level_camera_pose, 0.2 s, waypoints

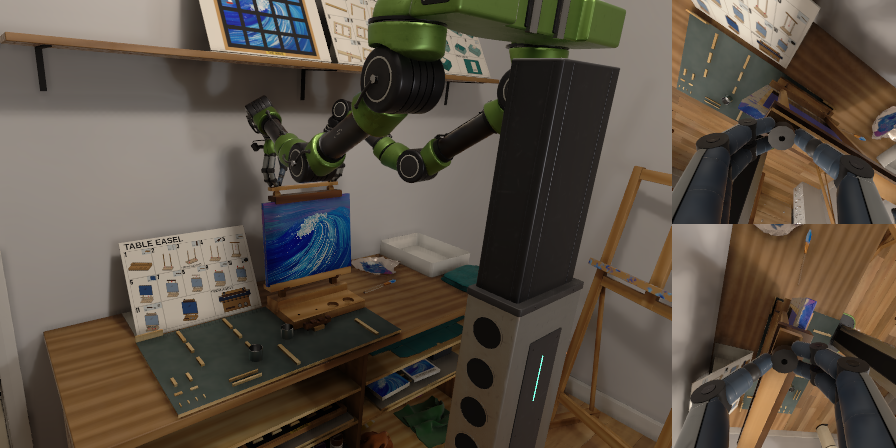R -4 315 1598, 9 99 -12, 88 -13 -46, 19, tips 0 -20 144, 12 17 146, -12 16 145. L -178 315 1468, 8 99 -11, 44 6 90, 18, tips 0 18 145, 12 -18 146, -12 -17 146. Base. Camera 773, 2 29 96, 100 -6 0
R499579649509599488588487454019t500500500i500500500m500500500 L456579617508599489544506590018t500500500i500500500m500500500 B500500500

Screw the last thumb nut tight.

R499578650508599489587487453019t500498500i500502500m500502500 L455579617508599489544506589019t500502500i500498500m500499500
